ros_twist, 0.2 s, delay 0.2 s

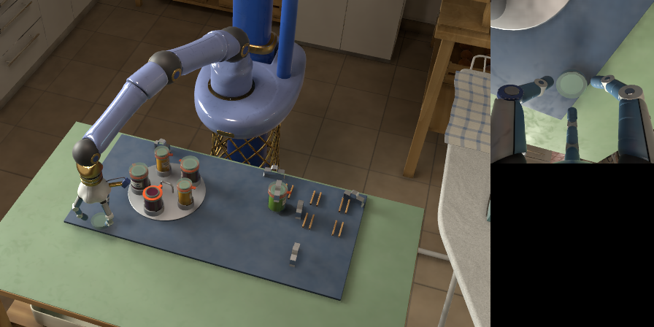R 660 -202 47, 0 1 -100, 100 1 0, 66, tips 0 -41 146, 35 20 147, -35 20 146. Base. Camera 1719 542 1537, -67 -20 -72, -31 95 3

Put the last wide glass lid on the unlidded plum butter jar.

twist: {linear: {x: -0.002, y: 0.001, z: -0.036}, angular: {x: 0.00, y: 0.00, z: 0.00}}
gripper: {position: 0.055}
thumb: {thumb_x: 0.000, thumb_y: 0.011, thumb_z: 0.000}
index: {index_x: -0.005, index_y: -0.005, index_z: 0.000}
middle: {middle_x: 0.005, middle_y: -0.003, middle_z: 0.000}
cmd_vel: {linear: {x: 0.000, y: 0.000}, angular: {z: 0.00}}
